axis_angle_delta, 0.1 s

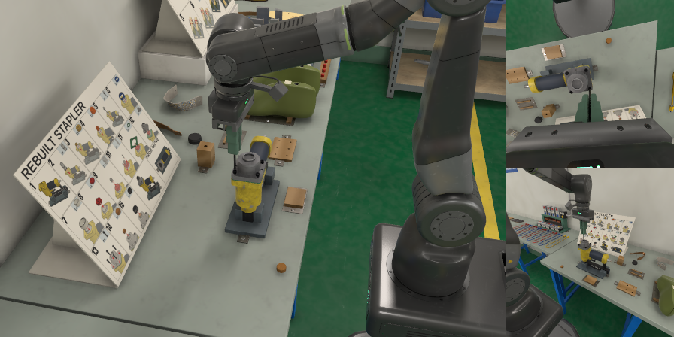R 470 -35 1026, 0 0 -100, 9 100 0, 3. Base. Camera 261 821 1673, 15 -77 -62, -98 -20 1

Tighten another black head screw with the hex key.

position: 0.0 0.0 -0.3; gripper: 0.0
